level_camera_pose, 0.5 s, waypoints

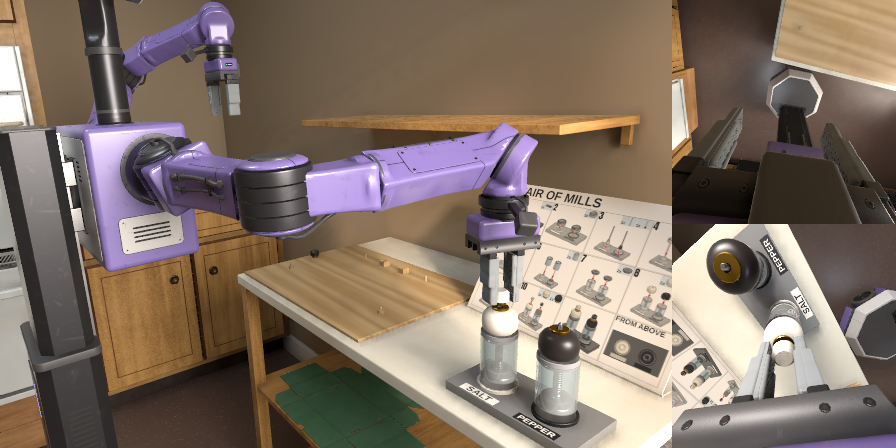R 235 302 715, 0 100 0, -98 0 -21, 25. L -281 19 1297, 0 100 0, 60 0 -80, 94. Base. Camera 475, -1 24 97, 100 5 0
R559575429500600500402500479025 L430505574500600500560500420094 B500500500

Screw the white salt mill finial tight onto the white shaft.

R559575429500600500441500581019
